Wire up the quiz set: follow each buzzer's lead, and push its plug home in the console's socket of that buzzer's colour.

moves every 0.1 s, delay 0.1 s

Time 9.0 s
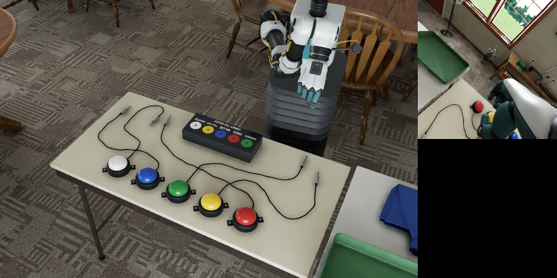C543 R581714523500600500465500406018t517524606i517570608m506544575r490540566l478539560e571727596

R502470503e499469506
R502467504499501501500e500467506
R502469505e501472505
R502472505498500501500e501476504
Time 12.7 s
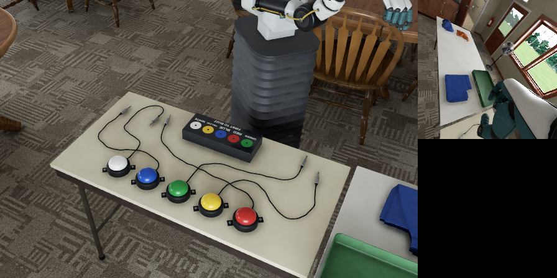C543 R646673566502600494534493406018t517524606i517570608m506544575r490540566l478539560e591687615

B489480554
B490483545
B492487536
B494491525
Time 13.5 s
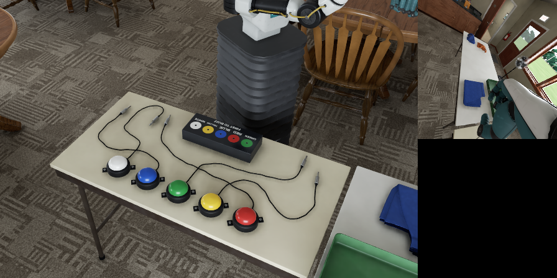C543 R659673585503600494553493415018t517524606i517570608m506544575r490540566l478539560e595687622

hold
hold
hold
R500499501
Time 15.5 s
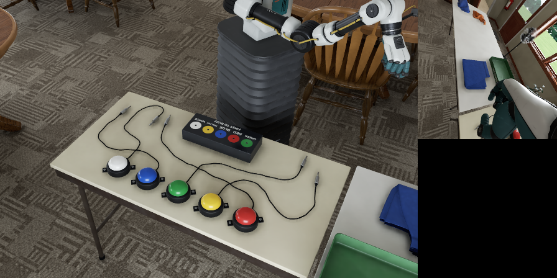C543 R654719565493599513534514407018t517524606i517570608m506544575r490540566l478539560e590711616

R478574484503510507500
R473573483500511508500
R468572482496513509500
R463565481492515511500
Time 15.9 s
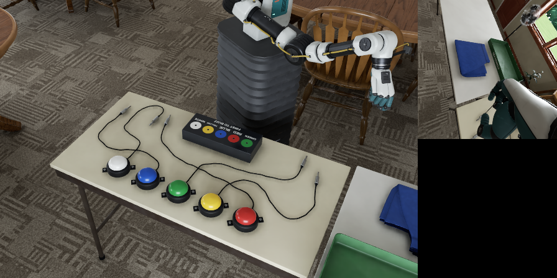C543 R646748558486597518520521404018t517524606i517570608m506544575r490540566l478539560e585725616

R459558482488515512500
R455550482485515513500
R453544485483514513500
R451537487482513514500
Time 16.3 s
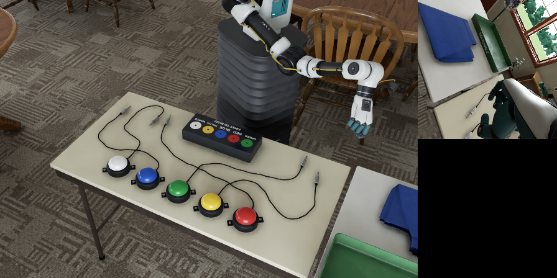C543 R629772550474596509498509400018t517524606i517570608m506544575r490540566l478539560e580740621

R448534490482511515500
R446529492481510516500
R444524493480508517500
R443517493479505519500
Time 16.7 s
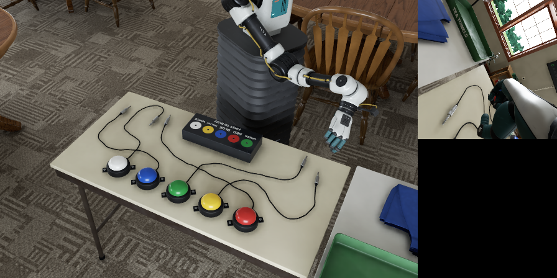C543 R609786544456590493483483403018t517524606i517570608m506544575r490540566l478539560e575753630

R441510491478501522500
R443502488477496525500
R446495486478490528500
R452489485479485532500
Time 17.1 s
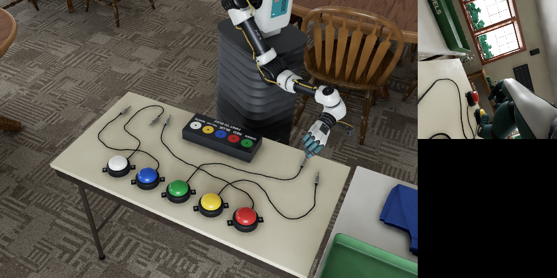C543 R585791539434569470490452413018t517524606i517570608m506544575r490540566l478539560e566764639

R460486487482481536500
R471485491485478538500
R480488497489476540500
R488494502492476541500
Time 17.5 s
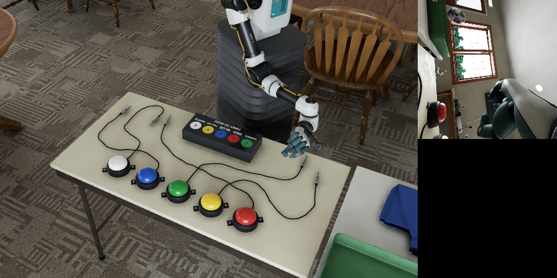C543 R568785533423525441534438429018t517524606i517570608m506544575r490540566l478539560e553774648

R496502507496476540500
R502510509500475535500
R508519508505474525500
R515524503512472509500
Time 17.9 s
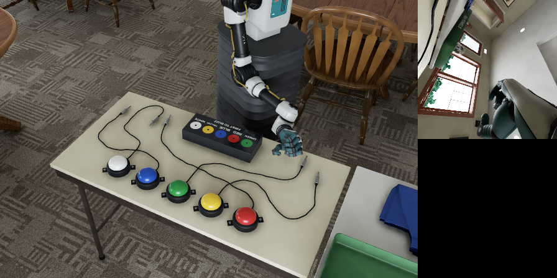C543 R567784534445485418581466452018t517524606i517570608m506544575r490540566l478539560e538779657

R525523498519472489500
R535516496524472473500
R543506497526473465500
R546496501526474463500
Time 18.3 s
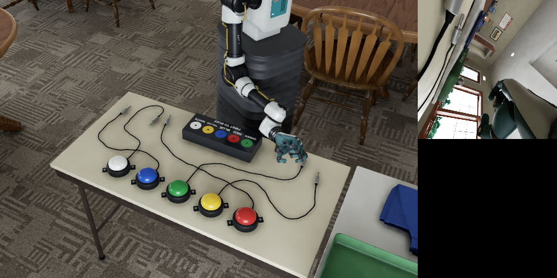C543 R576794533479506402592467478018t517524606i517570608m506544575r490540566l478539560e529779656

R548485506526474462500
R551477513527471462500
R550471518527469466500
R545471522526468473500
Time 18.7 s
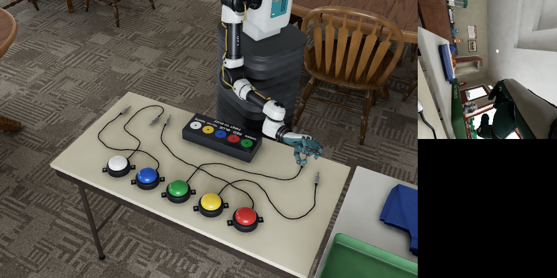C543 R596792535525539411571431490018t517524606i517570608m506544575r490540566l478539560e527778649

R536477522523471483500
R527486522522473491500
R520495520521476497500
R514501518521478502500
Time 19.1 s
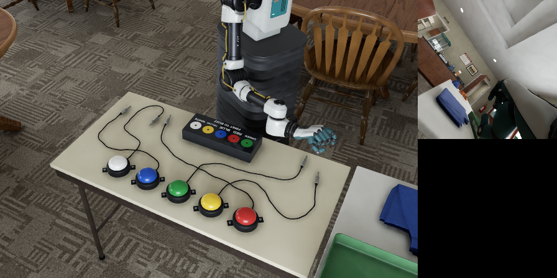C543 R612785544566551444555417489018t517524606i517570608m506544575r490540566l478539560e527776641

R508506516521481506500
R503507515520484509500
R499509514521486511500
R496508513521488512500
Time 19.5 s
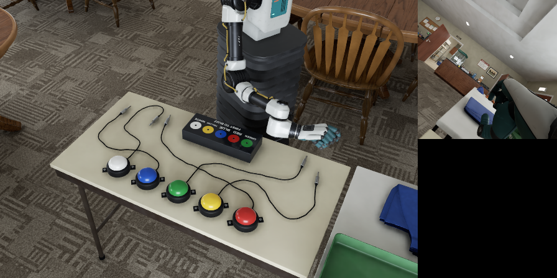C543 R616788552573566479563425482018t517524606i517570608m506544575r490540566l478539560e529773635

R493508512521490513500
R491507511520492513500
R489506510519495513500
R488505509518496513500
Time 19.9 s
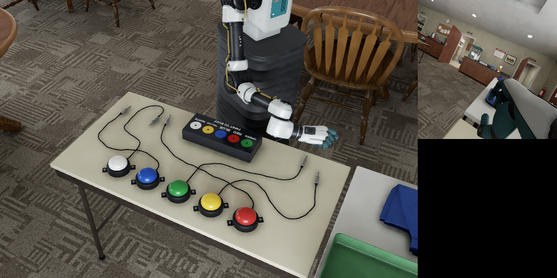C543 R614792557561578509577443473018t517524606i517570608m506544575r490540566l478539560e531770629

R487504508516497513500
R487503506515498513500
R487502506514499513500
R488500505513500512500
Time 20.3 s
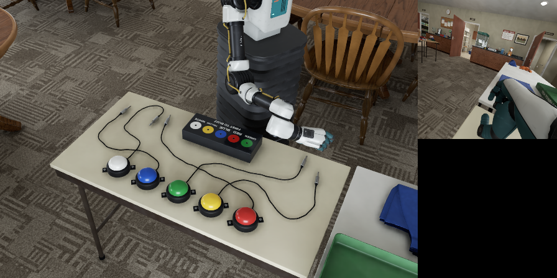C543 R608795561547583530587464465018t517524606i517570608m506544575r490540566l478539560e532768626

R487500505512501512500
R488500504510501510500
R490499503509501509500
R492499503508501508500
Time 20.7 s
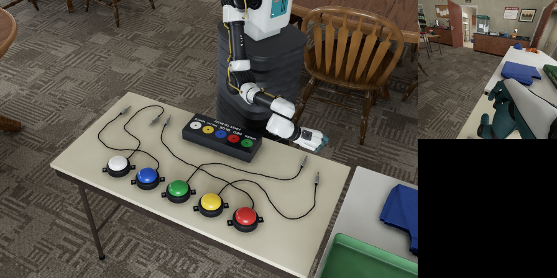C543 R602795563534583544590484460018t517524606i517570608m506544575r490540566l478539560e533766623

R493498502506501507500
R494498502505501506500
R495498502504501504500
hold
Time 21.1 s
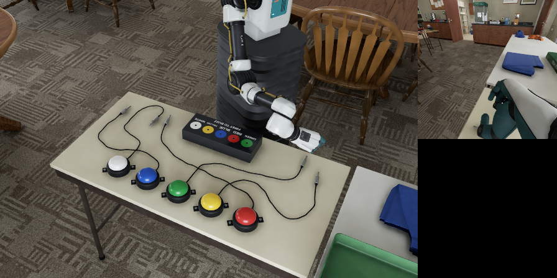C543 R599795564527581551591497458018t517524606i517570608m506544575r490540566l478539560e534765621

R499499502501500501500
hold
hold
hold
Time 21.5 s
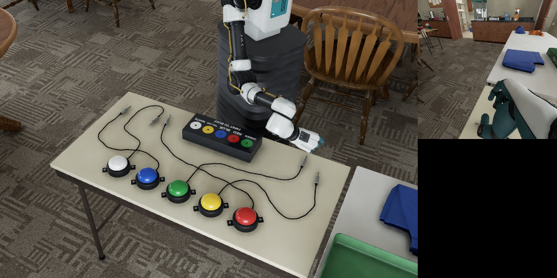C543 R598795564525581553590500457018t517524606i517570608m506544575r490540566l478539560e534765621

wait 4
R501508501
R501520501
R501536502500500501500
R501544502
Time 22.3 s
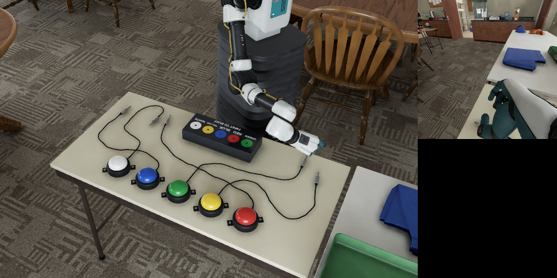C543 R599801564525581553590500457018t517524606i517570608m506544575r490540566l478539560e534765621

R501544502
R501535501
R501524501
R500515501
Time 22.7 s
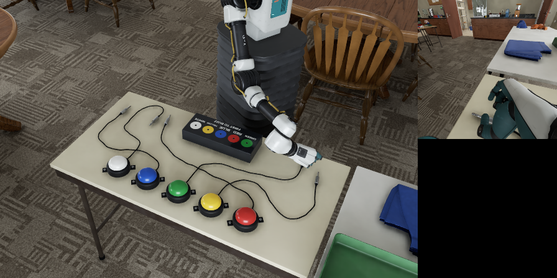C543 R599817564525581554591500457018t517524606i517570608m506544575r490540566l478539560e538764621

R500507501
hold
hold
hold
R497500500500501500500
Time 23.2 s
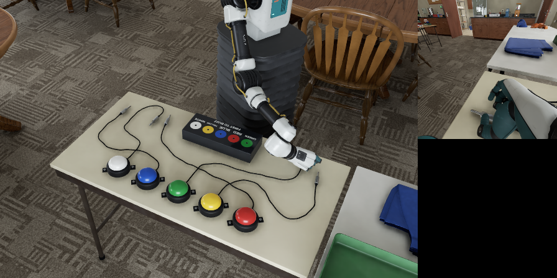C543 R599820564525581553590500457018t517524606i517570608m506544575r490540566l478539560e539763620

R493502498
R490505497500502500500
R491507496499502499500
R495510498499502499500
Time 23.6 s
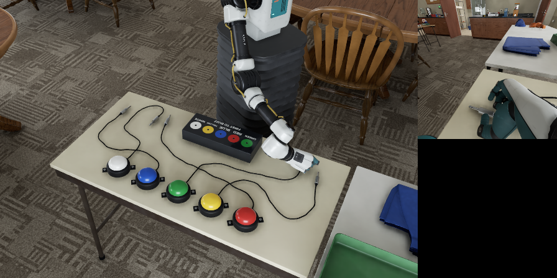C543 R596822563526581553590500456018t517524606i517570608m506544575r490540566l478539560e538763620

R498511500500501500500
R501510502
R501509502t500501500i500499500
R501507502t500503500i500497499m500500499l501500499
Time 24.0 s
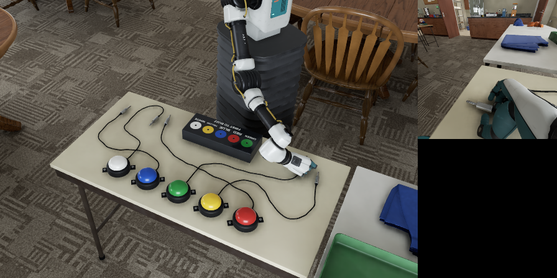C543 R595827562527581553589500455018t517524606i517570608m506544575r490540566l478539560e538762618

R500504501t501507498i501493497m500500497r500500498l501500497
Rt501510497i502490496m500500497r500500497
Rt501509497m500500497r500500497l500500497
Rt500504499i500496500m500500497r500500497
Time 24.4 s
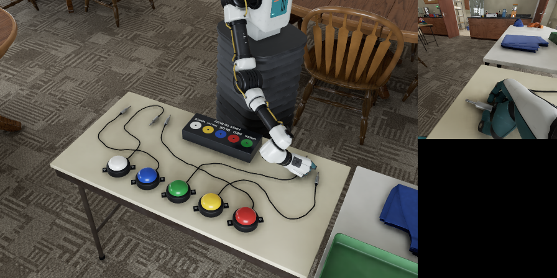C543 R596828562527581551589499455006t518532604i519561605m506544571r490540563l479539557e539761617

Rt500504499i500497500m500500497r500500497l501501498
Rt500506499i500495499m500500497r500500497l501501498
Rt500507498i501494498m500500497r500500497l500501498
Rt500507498i501492498m500500497l500500498
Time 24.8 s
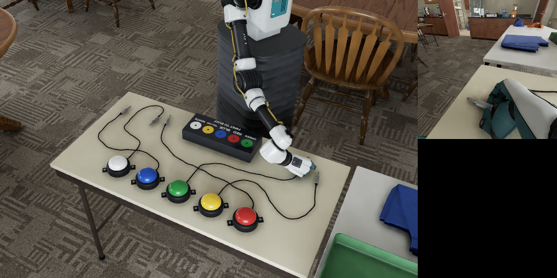C543 R596828562527581551589499455002t518535604i518560605m506544567r490540560l480540554e539761617

Rt500507497m500500497r500501497l500500498
Rt500508497l500501498
Rm500501498
Rr499501499
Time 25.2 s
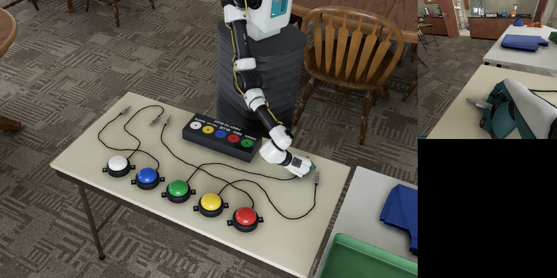C543 R596828562527581552589499455002t518535605i518560607m507544564r491541557l479541552e539761617

R499501503
R499493502500500500500
R499484500499500500500r500502499l500501499
R499474498495499501500t501506498i501493497
R498469496490497502500t501503499i501496498
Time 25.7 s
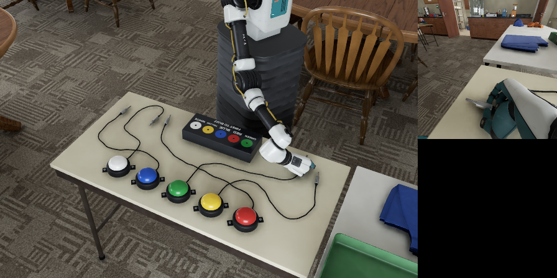C543 R595826562527581551589499455002t517535605i518560607m506545563r490542556l479541551e538762618

R497469496485496503500t501502499i501497498
R496471494482495503500
R495474494481495504500t501503498i501496498
R494477493481495504500t501505498i501495498
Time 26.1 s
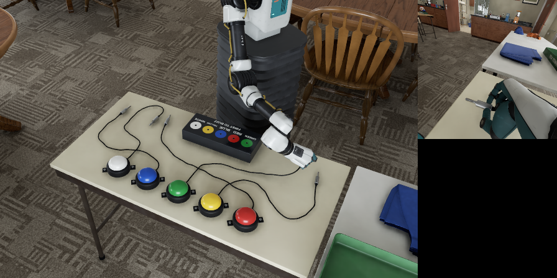C543 R594815559522590537591495459003t518535606i519560607m506545563r490543556l478542551e534766623

R494480493480495504500t500504498i500496498
R495482493481494504500t500502499i500497499
R495483492481494504500
R495485492481495504500t501504499i501496499
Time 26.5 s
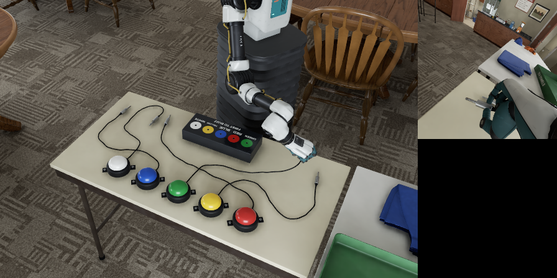C543 R591808555515598514594490468003t518535605i518560607m506545563r490543556l478542551e532769627

R494486492480495504500
R494487492480495503500
R493488492480494504500
R493489492480495504500
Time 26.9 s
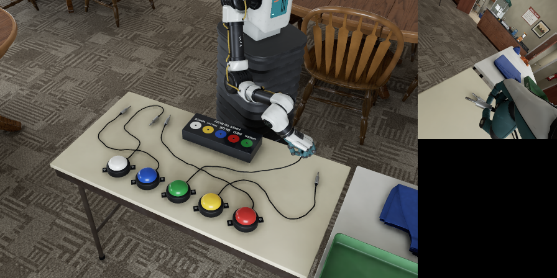C543 R589803550510599488597488477003t518535606i519559608m506545563r490543556l478542551e531771631

R494489492480495504500
R494490492481495504500
R494491492483495503500
R494492493485496503500
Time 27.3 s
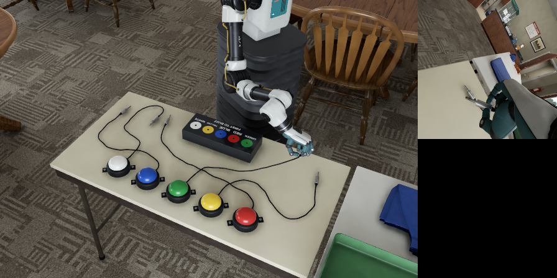C543 R586799545506593464599488487003t518535606i519559608m506545563r490543556l478542551e529773635

R495493494489497502500
R496495495493499501500
R498496497
R500497499499500500500
